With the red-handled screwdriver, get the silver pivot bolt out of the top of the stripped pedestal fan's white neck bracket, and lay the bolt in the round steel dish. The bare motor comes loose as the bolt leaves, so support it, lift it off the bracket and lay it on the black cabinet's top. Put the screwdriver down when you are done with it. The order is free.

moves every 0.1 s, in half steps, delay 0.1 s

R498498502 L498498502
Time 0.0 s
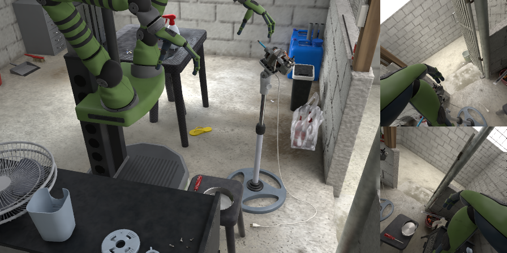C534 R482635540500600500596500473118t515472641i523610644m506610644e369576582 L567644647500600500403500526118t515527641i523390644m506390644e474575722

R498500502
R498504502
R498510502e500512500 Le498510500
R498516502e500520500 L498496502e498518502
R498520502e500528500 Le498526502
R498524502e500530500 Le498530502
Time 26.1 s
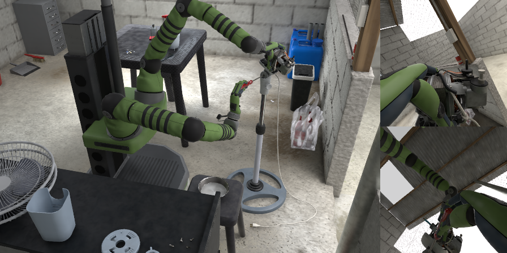C534 R561716656553465578473407476018t514528648i523559644m506562643e494708555 L603693676538588529436547440084t515508643i524404643m506414643e488624696

R508494499450498455500t500533494
R508492501450498455500t498533494i496478490
R508492501450498455500e498438510
R506492501450500455500e496432512
R506492499450500457500t503531496i498480491m501484493e496432513
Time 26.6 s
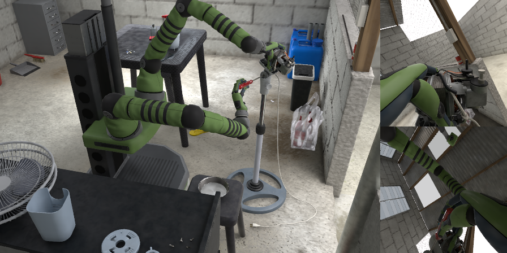C534 R562716655543480588444418508016t506529646i522557643m506565645e493694556 L603693676538588529436547440084t515508643i524404643m506414643e488624696

R506490501450500457500
R506488501450500457500t508531496i497484492m500483492
R504488503449500455500 Li498516501
R503484505436500443500
R503482505420498428500
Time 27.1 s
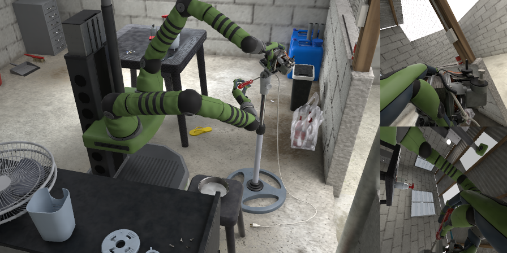C534 R563715655540501592421450535015t504530646i522555642m507565645e491676560 L603693676538588529436547440083t515508643i523405643m505414643e488624696

R503478505408498418500t511531497i498485494m499481492
R501478506404500416500
R498480510403500413500e422350566
R496482512403500413500t502531495i497482491m499483492
R494484513400500415500t498531495i497481491m500484493
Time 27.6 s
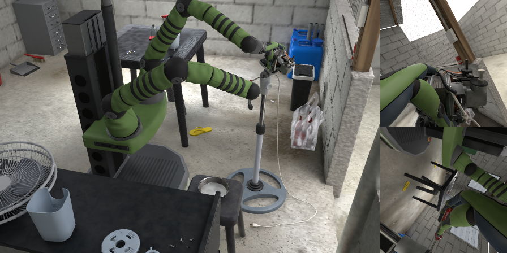C534 R563714655549531581413524543017t514529647i523558644m506564644e480649569 L603693676538588529436547440083t515508643i523405643m505414643e488624696

R494484513404500418500
R494486513420500430500
R494490511438500445500t505530496i497486493m499481491
R496494510452500458500
R496496510457500463500t509530497i497489495
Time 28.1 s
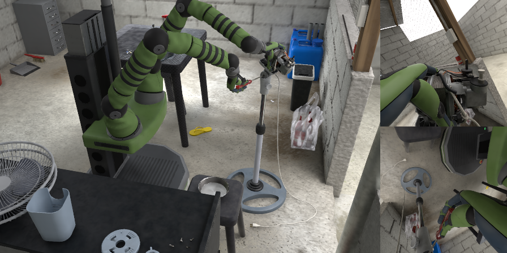C534 R563712655571541558446584508014t505531646i523552641m507566645e459624589 L603693676537588529435547440083t515508643i523406643m505414643e488625696

R494496511457500465500
R494496511457500465500
R496498510457502465500
R497500508457502463500
R497500508455502462500
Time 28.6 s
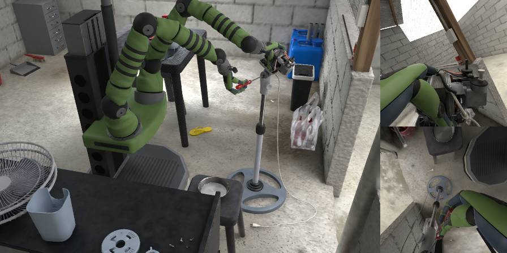C534 R562712656581536546470593481015t508530646i523554642m506565645e446617614 L603693676537588529435547440083t515508643i523406643m505414643e488625696

R496500510452502460500
R496500510449502455500e429538689
R496500510450502457500e431554687
R497498508456502460500e439562664
R494496499470502473500t501530495e455548612
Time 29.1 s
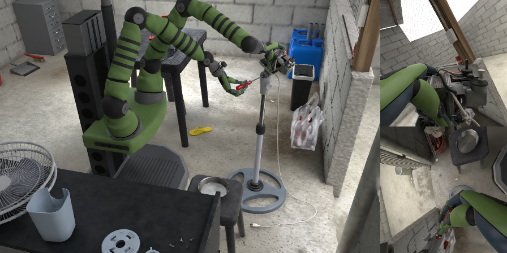C534 R561712657590524536497587450015t511530647i523555642m506565644e433624648 L603693676537588529435547440083t515508643i523406643m505414643e489625696

R487498492
R481498483
R479498480
R483496483509500509500t507530496i498489495m499479490
R492496489524500524500
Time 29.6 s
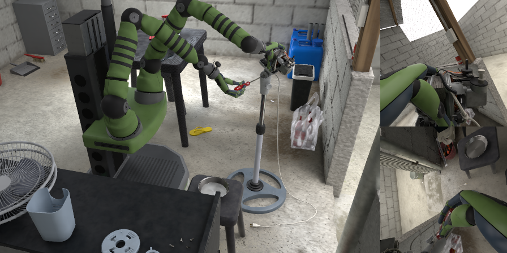C534 R558712654592521534502584445014t506531646i522553641m507566645e428625652 L603693676538588529435547440083t515508643i523406643m505414643e488625696

R500494490544500540500
R504494490557500550500
R504492488562500555500t508530497e576468318
R506492491565500559500e579490337
R506492489565498559500e579508361
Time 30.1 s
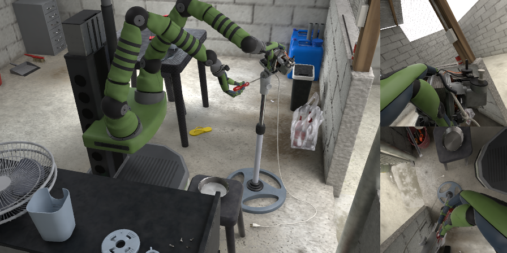C534 R559713653582537544469593481014t506531646i522553642m507566645e442616620 L603693676538588529435547440083t515508643i523406643m505414643e488625696

R508494491569498562500e583524390 L496496499
R508496489576498567500e594542406
R508500489585498573500
R508504489591498578500 Lt503469502i499514502m500519494
R508508489594498580500
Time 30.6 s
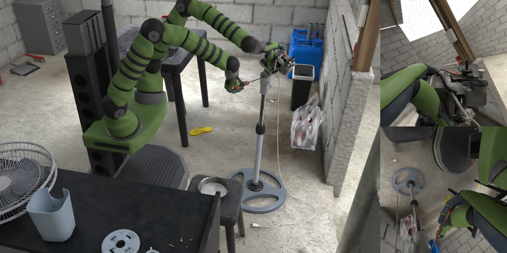C534 R559713652561541568427562528014t506531646i522553642m507566645e462625599 L603693676538588529435547440083t515508643i523405643m506414643e488625696

R508510491596498582500t509530496i498490496
R505512493598500585500
R503514494598500585500
R501516496598500585500
R498518500598500583500
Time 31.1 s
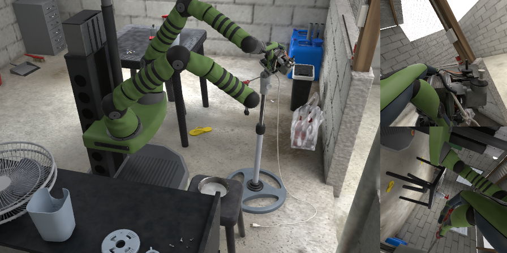C534 R560714652542516589413478544014t507531647i522554642m507566645e485651584 L603693676538588529436547440084t515508643i523405643m506414643e488625696

R495518503598500583500
R491516505596500582500m498478489
R489514506596500582500
R489512508596502584500
R488510512596502584500
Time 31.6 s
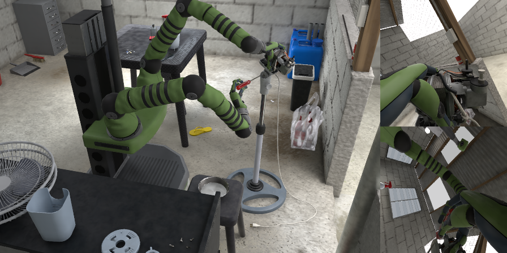C534 R559715653545477587450413503014t508530647i522554642m506565644e496677574 L603693676538588529436547440084t515508643i523405643m506414643e488625696

R488506514596500584500
R486502514596500582500
R486500514596500582500
R486496514594502584500
R486492514594500584500
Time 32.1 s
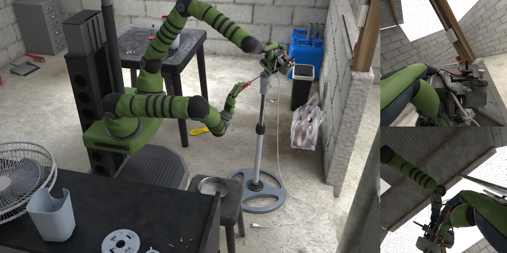C534 R558715654567458561508422438014t508530647i522554642m506565644e499698569 L603693676538588529436547440084t515508643i523405643m506414643e488625696

R486488512590500581500t505530496i499490496 L496494497
R489490508578500569500e494600485
R493490507560500554500e489608482
R497492504537500532500e488594488
R501494504518500515500e491564494
